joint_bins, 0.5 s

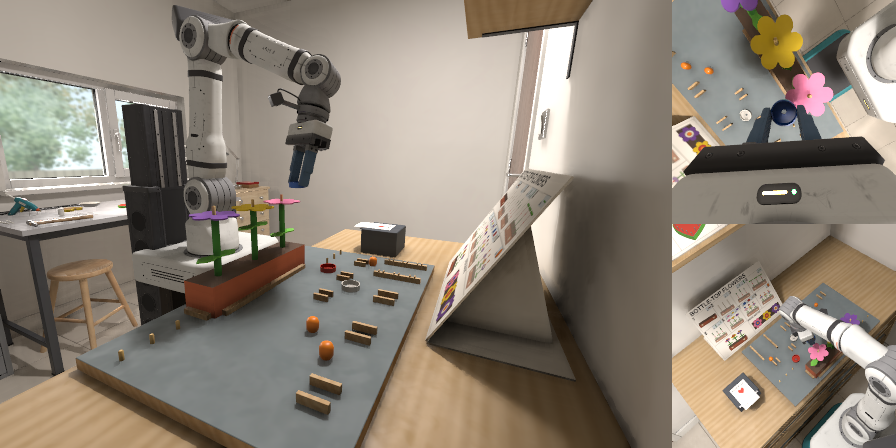R joints 5 -3 117 -14 72 -60, 402 -80 233, -13 -22 -97, -87 50 0, 37. Torso joints 397. Camera 748 -665 281, -39 90 -21, 91 40 2

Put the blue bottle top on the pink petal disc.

126 110 152 128 122 131 71 128
